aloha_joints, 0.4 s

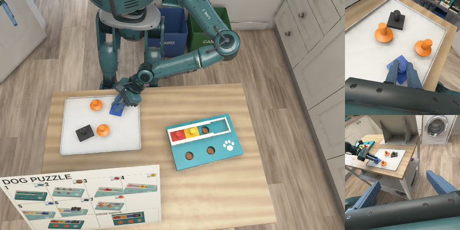R joints -32 42 74 131 -69 88 -31, 288 -392 243, 68 53 -51, 62 -79 0, 110. L joints 82 41 -109 116 -135 33 39, 447 26 33, 38 -58 -72, -84 -54 -1, 20. Torso joints 372. Base. Camera 833 237 876, -41 3 -91, -8 99 7
[1.426, 0.717, -1.898, 2.016, -2.350, 0.571, 0.686, 0.18, -0.557, 0.730, 1.295, 2.282, -1.212, 1.529, -0.536, 1.00, 0.372, 0.000, 0.000, 0.000]

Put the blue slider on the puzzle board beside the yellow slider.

[1.547, 0.812, -1.850, 2.147, -2.280, 0.702, 0.782, 0.00, -0.558, 0.727, 1.293, 2.284, -1.214, 1.528, -0.538, 1.00, 0.374, 0.000, 0.000, 0.000]
